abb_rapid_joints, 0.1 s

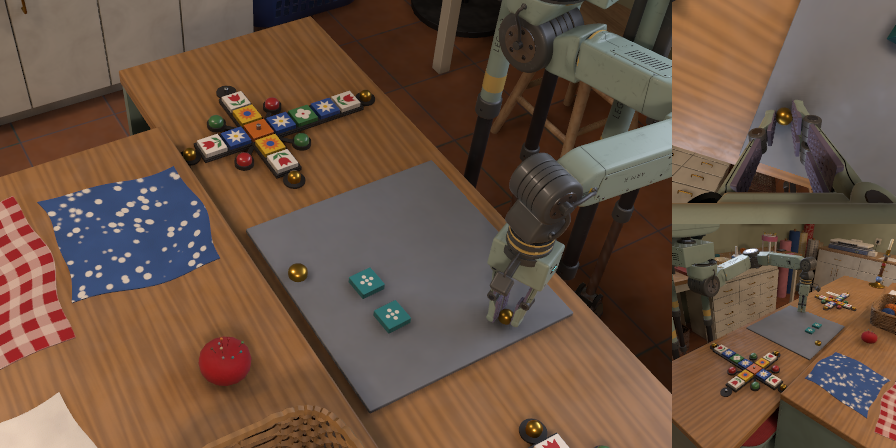R joints -83 101 83 98 79 95 -25, 657 281 36, 0 0 -100, 15 -99 0, 19. Torso joints 553. Camera 1446 625 1054, -52 -45 -73, -70 72 5
MoveAbsJ [-83.1,100.5,83.0,98.1,78.7,95.2,-24.9], vmax, fine, tool0;
g_MoveTo 19.2;
Set_torso [553.4];

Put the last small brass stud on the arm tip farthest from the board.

MoveAbsJ [-82.5,102.4,81.2,100.4,76.3,96.1,-29.9], vmax, fine, tool0;
g_MoveTo 0.0;
